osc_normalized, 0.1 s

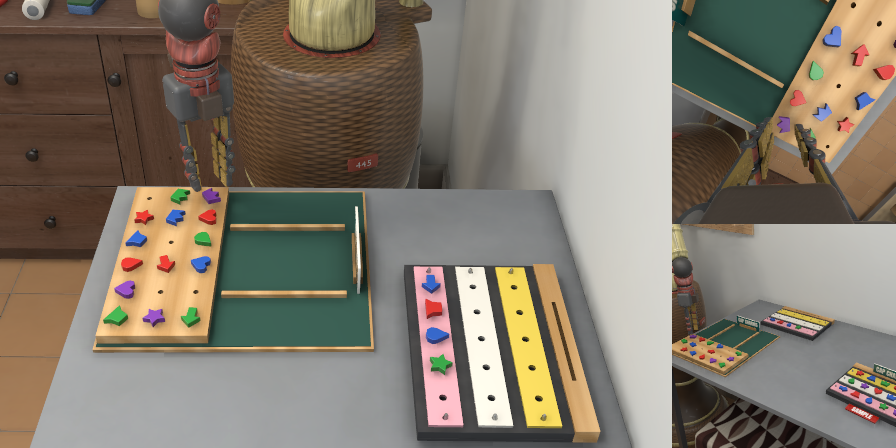R 310 -312 73, 0 1 -100, 20 -98 -1, 34. Base. Camera 1393 -511 871, -72 28 -64, 35 94 1

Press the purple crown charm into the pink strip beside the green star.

[0.003, 0.000, -0.003, -0.003, -0.002, -0.006, 0.48, 0.000, 0.000, 0.000]
